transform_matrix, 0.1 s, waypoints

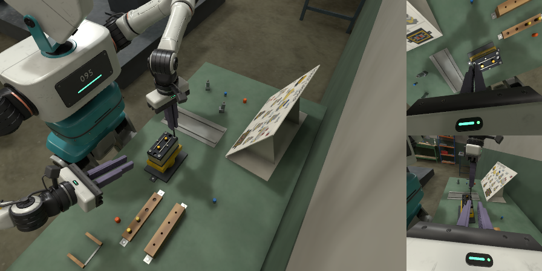R 390 -135 236, 16 93 -34, 98 -17 0, 20. L 406 78 203, 1 -1 -100, -28 -96 0, 4. Base. Camera 781 -351 882, -31 52 -80, 86 52 1
right matrix: 0.059 0.985 0.162 0.390 0.334 -0.173 0.927 -0.135 0.941 -0.001 -0.339 0.236; gripper: 0.020
left matrix: 0.960 -0.280 0.011 0.406 -0.280 -0.960 -0.005 0.078 0.012 0.002 -1.000 0.203; gripper: 0.004
base: 0.000 0.000 0.000

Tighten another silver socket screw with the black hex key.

right matrix: 0.074 0.983 0.166 0.389 0.337 -0.182 0.924 -0.134 0.939 -0.012 -0.345 0.236
left matrix: 0.958 -0.288 0.012 0.406 -0.288 -0.958 -0.007 0.077 0.014 0.003 -1.000 0.214; gripper: 0.000
